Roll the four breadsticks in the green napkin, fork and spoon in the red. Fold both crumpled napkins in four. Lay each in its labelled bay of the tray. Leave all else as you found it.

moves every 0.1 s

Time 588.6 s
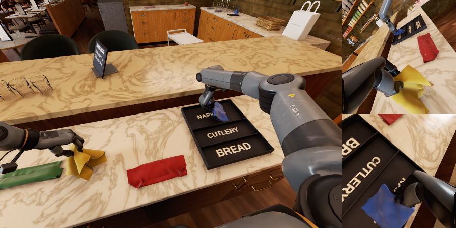C545 R559637402554583515420556478000t516540624i524553626m506552625r487548621e571554323 L408618314502600502427502432000t518457621i524443624m506442624r487446621e391600218 E486546

R487509496500500501500
R487509496499500502500
R487509496
R487509496500500502500
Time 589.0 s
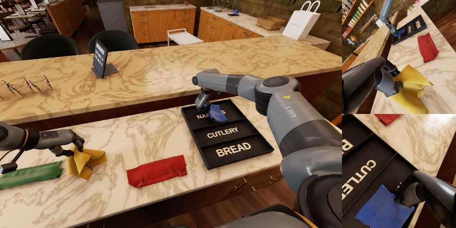C545 R552642400552584514419554477000t516540624i524553626m506552625r487548621e569556323 L408618314502600502427502432000t518457621i524443624m506442624r487446621e391600218 E486546

R487509496500500502500
R487509497500500502500
R486508497499500502500
R486508496499500502500
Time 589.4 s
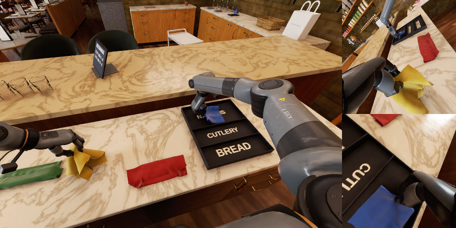C545 R547645398550585514418552477000t516540624i524553626m506552625r487548621e567558324 L408618314502600502427502432000t518457621i524443624m506442624r487446621e391600218 E486546

R487507496500500502500
R488507496500500502500
R489506496499500503500
R491505497
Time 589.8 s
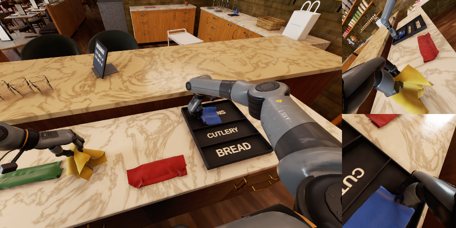C545 R541649396547587513416548476000t516540624i524553626m506552625r487548621e566560324 L408618314502600502427502432000t518457621i524443624m506442624r487446621e391600218 E486546

R494503499500500501500
hold
R499500500
hold
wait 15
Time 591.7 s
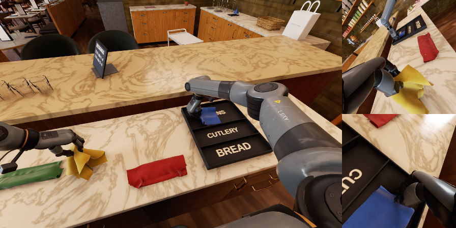C545 R540649396546588513416548477000t516540624i524553626m506552625r487548621e565561324 L408618314502600502427502432000t518457621i524443624m506442624r487446621e391600218 E486546

R499500499500500502500
R498501499499500503500
R497501499499501505500
R496502499498501506500e498501500
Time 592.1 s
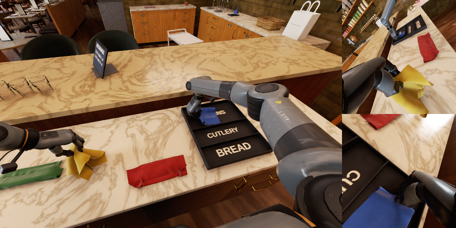C545 R539650396543590512413544477000t516540624i524553626m506552625r487548621e566561323 L408618314502600502427502432000t518457621i524443624m506442624r487446621e391600218 E486546

R495502499498501506500
R495502499498501506500
R496502499499501506500
R497502499499501504500
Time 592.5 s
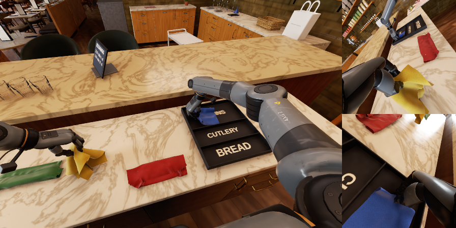C545 R537650396534594509409535477000t516540624i524553626m506552625r487548621e565562323 L408618314502600502427502432000t518457621i524443624m506442624r487446621e391600218 E486546

R499501500499500502500
hold
hold
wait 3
Rt504528487i498481492m500492495r500501500
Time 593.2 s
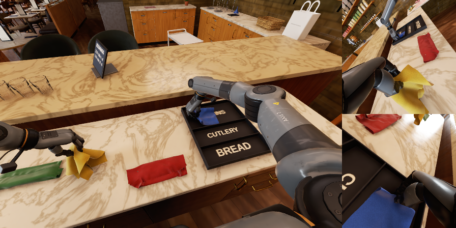C545 R537650396533594508409534476000t516540624i524553626m506552625r487548621e565563324 L408618314502600502427502432000t518457621i524443624m506442624r487446621e391600218 E486546

Rt502513494i500494497m500501498r499507500
Rt501494499i501508500m500511500r499515500
Rt501487500i501512500m500513500r499516500
Rt501484500i501515500m500512500
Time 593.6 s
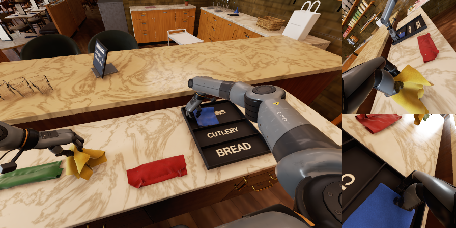C545 R537650396533594508409534476013t517533624i525562626m506563625r486563621e565563323 L408618314502600502427502432000t518457621i524443624m506442624r487446621e391600218 E486546

Rt500490500i501508499m500506500r499506500
Rt500497500i500502499m500501500
Ri500499499
Ri500499500
R500499500i500499500
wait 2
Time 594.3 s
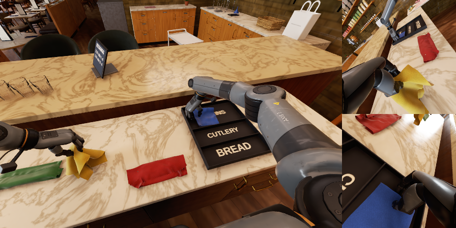C545 R537650396533594508409534476022t517527624i525566625m506566625r486566621e565563323 L408618314502600502427502432000t518457621i524443624m506442624r487446621e391600218 E486546

hold
R500499500
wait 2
R500499499
hold
R501499500
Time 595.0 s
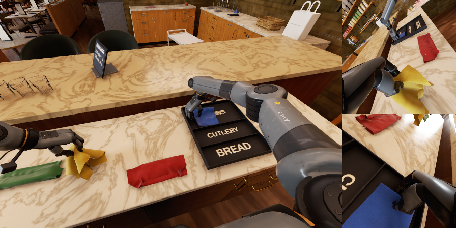C545 R537650396533594508409534476022t517527624i525566625m506566625r486566621e565562323 L408618314502600502427502432000t518457621i524443624m506442624r487446621e391600218 E486546

hold
hold
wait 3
R500500499
hold
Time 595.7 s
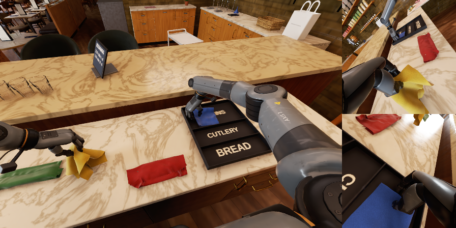C545 R537650396533594508409534476022t517527624i525566625m506566625r486566621e565562323 L408618314502600502427502432000t518457621i524443624m506442624r487446621e391600218 E486546

hold
hold
R498498499
R497496499
R495493499
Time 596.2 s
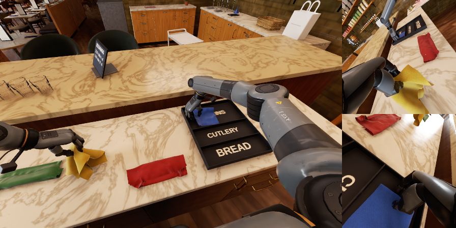C545 R536649395533594508409534476022t517527624i525566625m506566625r486566621e566561323 L408618314502600502427502432000t518457621i524443624m506442624r487446621e391600218 E486546

R494491498
R494490498
R495489498
R494488498500501501500
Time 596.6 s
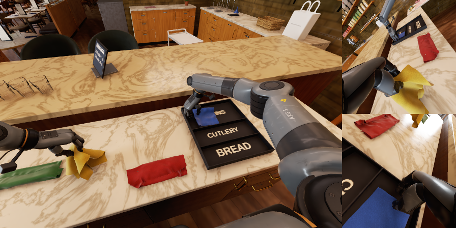C545 R534645394533594508409534476022t517527624i525566625m506566625r486566621e568559323 L408618314502600502427502432000t518457621i524443624m506442624r487446621e391600218 E486546

R495487497500502502500
R496487497499502503500
R496487497499501504500
R496488497499502504500
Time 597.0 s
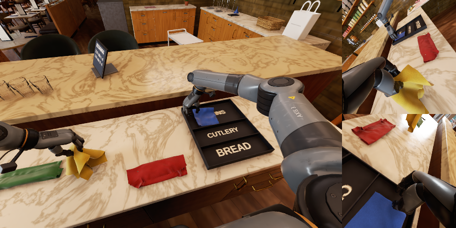C545 R531639393529595507407530478022t517527624i525566625m506566625r486566621e571556323 L408618314502600502427502432000t518457621i524443624m506442624r487446621e391600218 E486546

R497489497499502504500e507492498
R499491498499502504500e505493499
R499493498499501503500
hold
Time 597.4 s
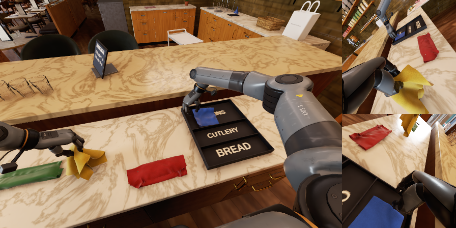C545 R530636392524597505405525480022t517527624i525566625m506566625r486566621e574554322 L408618314502600502427502432000t518457621i524443624m506442624r487446621e391600218 E486546

hold
hold
R498498499501503501500t500499500i500501500m500501500r500501500 L500497500
R497495496501505502500 L500494500501500499500
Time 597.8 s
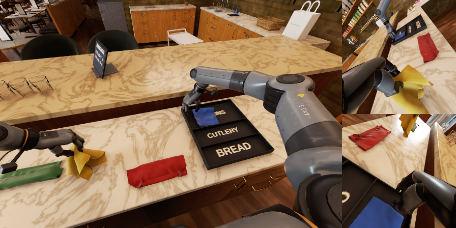C545 R530635392524597505405524482023t517527624i525566625m506566625r486567621e575553322 L408618314502600502427502432000t518457621i524443624m506442624r487446621e391600218 E486546

R496492493502508504500 L500491499502500498500
R493490492503510505500 L500488499502500498500
R491488489503512506500 L501486500502500498500
R489487488503513507500 L500484501502500498500
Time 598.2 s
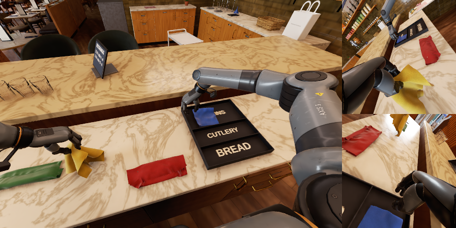C545 R527632389519598505402519494024t517526624i525567625m506567625r486567621e583549319 L408614314504600504427506432000t518457621i524443624m506442624r487446621e391600218 E486546

R488487487503513508500 L500484501502500498500
R487487487502512508500 L501484502502500498500e500501506
R487487486502512508500e515487490 L501483503502500497500
R486487485502512508500e514485489 L501483503502500497500
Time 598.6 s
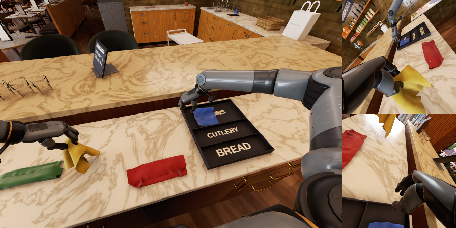C545 R521625383508599507401506516024t517526624i525567625m506567625r486567621e592543313 L408606315508599508427511432000t518457621i524443624m506442624r487446621e391599220 E486546

R485486485502511508500 L501483503502499498500
R484487484501511508500 L501482503502499498500
R483486484501511509500 L502481503502500498500
R483486484500510509500 L502482504502500498500
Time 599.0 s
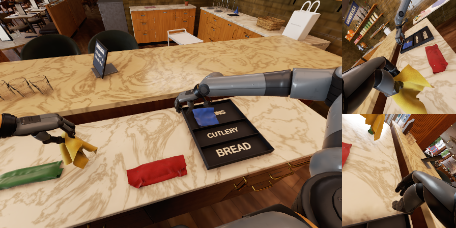C545 R514619376496600508406494532024t517526624i525567625m506567625r486567621e597538309 L409598316511599511428515432000t518457621i524443624m506442624r487446621e389598223 E486546

R483486484500510509500 L502482504502500498500
R482488483500510510500 L502482505502500497500
R481487482500510510500 L503481506502500497500
R480487481499509510500 L505481506502500498500
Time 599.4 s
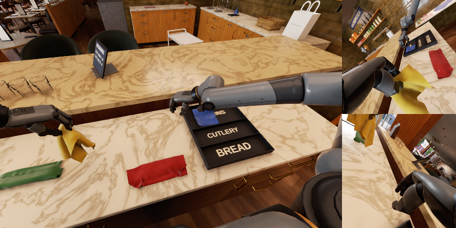C545 R506613369484598510413481546024t517526624i525567625m506567625r486567621e601537305 L410590319515598514429520432000t518457621i524443624m506442624r487446621e388596227 E486546

R479486481499509511500 L510480509502500498500
R478486480499509511500 L515479513502500498500e501496520
R477487480499509511500 L519479518502500498500e502496525
R476487479499509512500 L523479521502500498500
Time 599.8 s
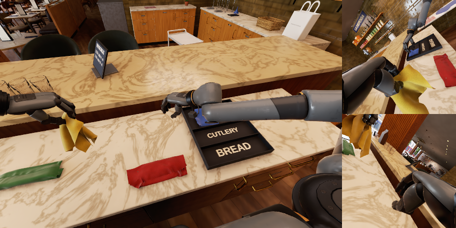C545 R496607360471595511423470557024t517526624i525567625m506567625r486567621e606547302 L416581324518597516429524433000t518457621i524443624m506442624r487446621e388594236 E486546

R474486478500509513500 L527479523502500498500
R474485478500508512500 L529478524503500498500
R475486479500507512500 L529478525503500498500
R476488480500507511500 L527480523502500498500
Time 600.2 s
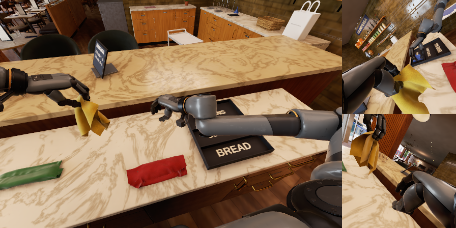C545 R484601350456588515437458565024t517526624i525567625m506567625r486567621e606561299 L428572335520596519430528434000t518457621i524443624m506442624r487446621e389590248 E486546

R481491484500506509500 L522485518
R487493490500504506500e494519500 L515490513501500499500
R493496494e498508500 L507495506501500499500
R497499497500500501500e499502500 L502498501
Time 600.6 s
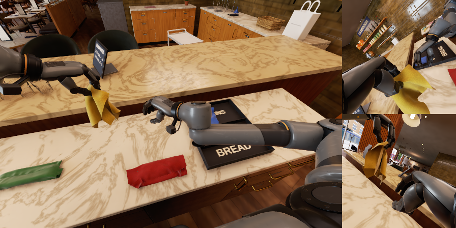C545 R478598345449584517445453569024t517526624i525567625m506567625r486567621e604570299 L435567341521596520430529435000t518457621i524443624m506442624r487446621e391586256 E486546

Re499501500
R500501500
hold
hold
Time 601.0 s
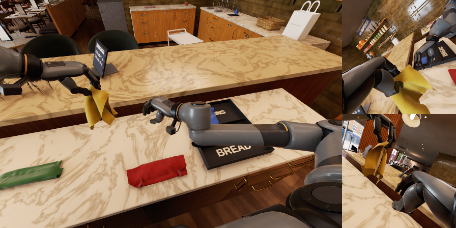C545 R478598345448584517445452569024t517526624i525567625m506567625r486567621e604571299 L435567341522596520430530435000t518457621i524443624m506442624r487446621e391587256 E486546

E510500
E534500
E561500
E575500
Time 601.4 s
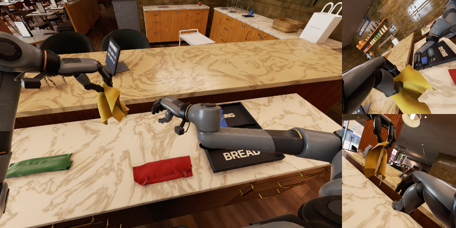C545 R491598347451584523453452574024t517526624i525567625m506567625r486567621e611571287 L448567348524596518423530443000t518457621i524443624m506442624r487446621e395587268 E492546

E567500
hold
hold
hold
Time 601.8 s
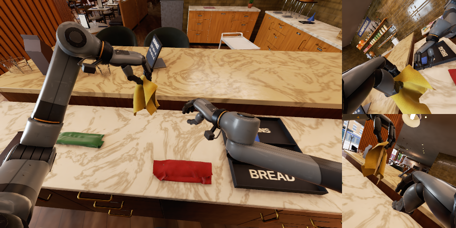C545 R518598346457584533471452583024t517526624i525567625m506567625r486567621e621571260 L476567357527596512413530462000t518457621i524443624m506442624r487446621e406587291 E505546

hold
hold
hold
hold
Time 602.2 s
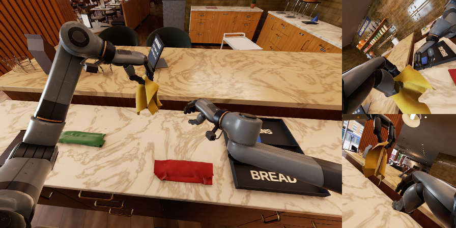C545 R518598346457584534472452583024t517526624i525567625m506567625r486567621e621571260 L477567357527596512412530462000t518457621i524443624m506442624r487446621e406587291 E506546

hold
hold
hold
hold
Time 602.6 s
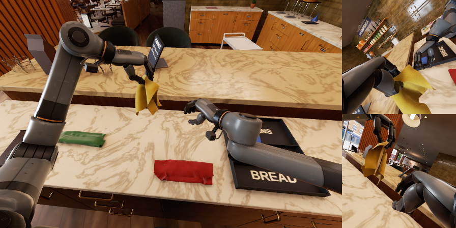C545 R518598346457584534472452583024t517526624i525567625m506567625r486567621e621571260 L477567357527596512412530462000t518457621i524443624m506442624r487446621e406587291 E506546

hold
hold
hold
hold
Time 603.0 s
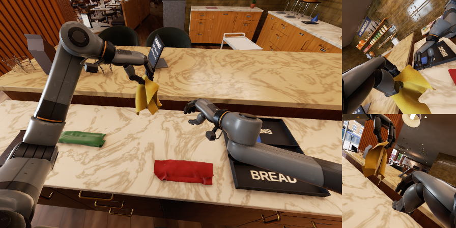C545 R518598346457584534472452583024t517526624i525567625m506567625r486567621e621571260 L477567357527596512412530462000t518457621i524443624m506442624r487446621e406587291 E506546

hold
hold
hold
hold
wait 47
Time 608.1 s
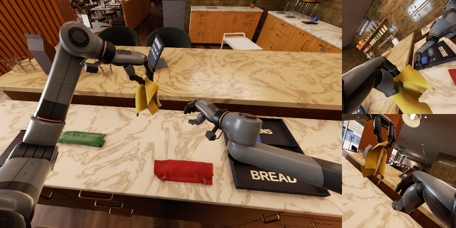C545 R518598346457584534472452583024t517526624i525567625m506567625r486567621e621571260 L477567357527596512412530462000t518457621i524443624m506442624r487446621e406587291 E506546

hold
hold
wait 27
R501500500501501503500 L500499500
R502500499503501507500 L500498500
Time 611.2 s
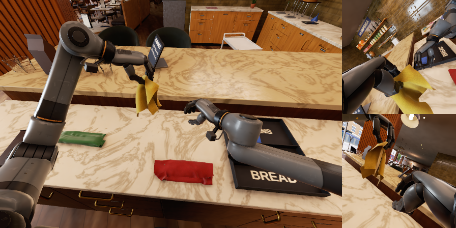C545 R519598346455582535474451583024t517526624i525567625m506567625r486567621e621572259 L477567357527596512412530462000t518457621i524443624m506442624r487446621e406587291 E506546

R504500499504501511500 L501496500
R505500499505502514500 L501495499
R505501499505503516500 L501494499
R505501499505503517500 L501494500e504499503
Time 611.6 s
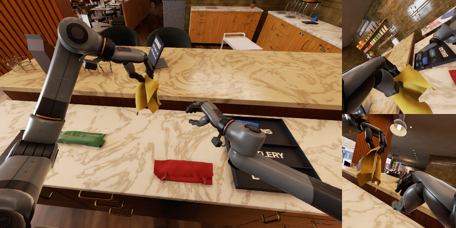C545 R520598345440569541488441580024t517526624i525567625m506567625r486567621e618585248 L477565357527596512412530462000t518457621i524443624m506442624r487446621e406585292 E506546

R504500500505503517500 L501493500
R504500500505504516500 L501493500
R504500500504504516500 L502493500
R503499500503504515500 L502493500
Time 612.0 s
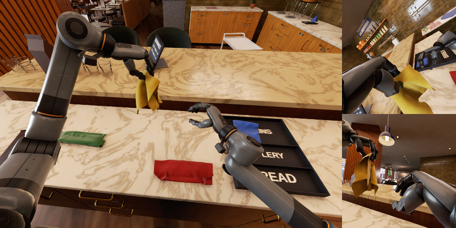C545 R521597345428550548506436576024t517526624i525567625m506567625r486567621e606605234 L478562357527596512412530462000t518457621i524443624m506442624r487446621e408584294 E506546

R503499501503504515500 L503493500
R503499501503504514500 L503492499
R502498501503504514500 L503492499
R501498501502504513500 L503493500
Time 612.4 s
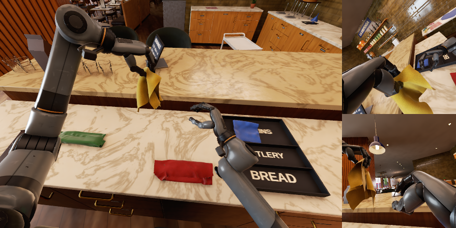C545 R522596346422532554524436573024t517526624i525567625m506567625r486567621e589616225 L479559357527596512412529462000t518457621i524443624m506442624r487446621e408582296 E506546

R501497501502504513500 L504493500
R501497501501504512500 L505492499
R501497501501505512500 L505492499
R501497501501505511500 L505491499
